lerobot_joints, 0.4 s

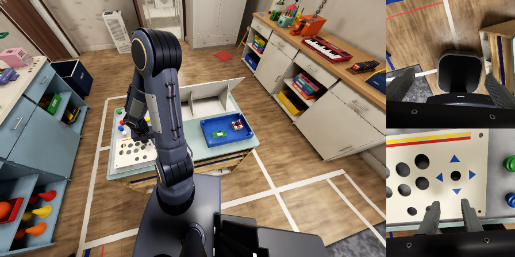R joints 55 11 19 132 -40 31 67, 260 -374 107, 0 0 -100, -94 -35 0, 32. L joints -23 17 2 86 -19 86 28, 425 131 376, 0 0 -100, 0 -100 0, 110. Torso joints 474. Base. Head -83 57. Camera -20 -71 755, 6 -55 -83, -99 -12 0
{"right_j1.pos": 54.7, "right_j2.pos": 11.2, "right_j3.pos": 18.9, "right_j4.pos": 132.2, "right_j5.pos": -40.4, "right_j6.pos": 31.4, "right_j7.pos": 66.9, "right_grip.pos": 29, "left_j1.pos": -23.1, "left_j2.pos": 16.6, "left_j3.pos": 1.9, "left_j4.pos": 86.5, "left_j5.pos": -18.7, "left_j6.pos": 85.9, "left_j7.pos": 27.7, "left_grip.pos": 100, "t1.pos": 473.7, "forward.pos": 0.0, "left.pos": 0.0, "turn_left.pos": 0.0, "pan.pos": -83.1, "tilt.pos": 56.5}

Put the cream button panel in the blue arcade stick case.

{"right_j1.pos": 40.7, "right_j2.pos": 23.3, "right_j3.pos": 19.6, "right_j4.pos": 119.8, "right_j5.pos": -44.5, "right_j6.pos": 38.5, "right_j7.pos": 82.2, "right_grip.pos": 29, "left_j1.pos": -23.1, "left_j2.pos": 16.5, "left_j3.pos": 1.9, "left_j4.pos": 86.5, "left_j5.pos": -18.7, "left_j6.pos": 86.0, "left_j7.pos": 27.8, "left_grip.pos": 100, "t1.pos": 473.7, "forward.pos": 0.1, "left.pos": 0.0, "turn_left.pos": 0.0, "pan.pos": -83.0, "tilt.pos": 56.5}
